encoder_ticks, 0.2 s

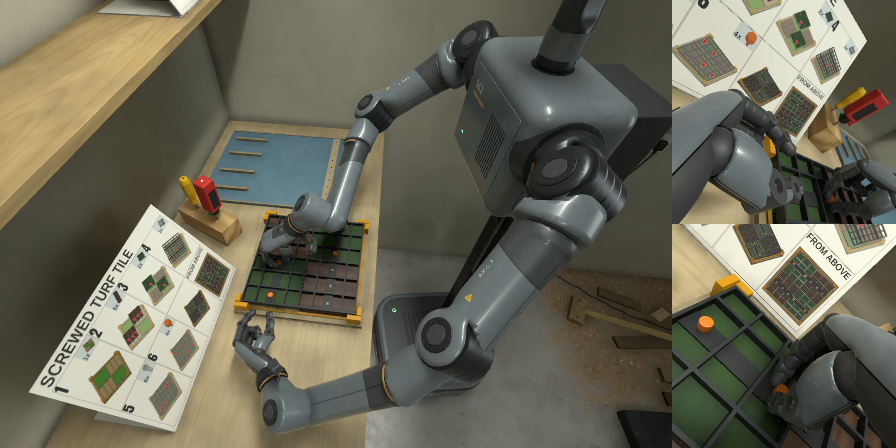R joints 46 23 -76 82 14 -65 83, 585 27 918, 0 0 -100, 100 1 0, 5, tips 17 35 123, 24 57 124, 6 55 124, -14 43 56. L joints 40 44 -83 40 17 61 137, 611 214 969, -17 -97 -15, -97 14 19, 11, tips 17 -27 123, 25 -65 125, 6 -44 75, -13 -40 67. Torso joints 827. Base. Camera 448 561 1726, -3 -63 -77, -100 5 0
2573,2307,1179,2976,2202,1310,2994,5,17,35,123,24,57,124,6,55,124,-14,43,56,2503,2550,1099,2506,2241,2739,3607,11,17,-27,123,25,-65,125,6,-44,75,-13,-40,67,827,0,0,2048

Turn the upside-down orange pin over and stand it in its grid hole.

2573,2306,1178,2974,2202,1312,2995,0,17,50,119,24,52,122,6,46,119,-13,43,56,2504,2549,1099,2504,2241,2740,3608,11,16,-26,123,25,-66,125,6,-44,74,-13,-40,67,827,0,0,2048
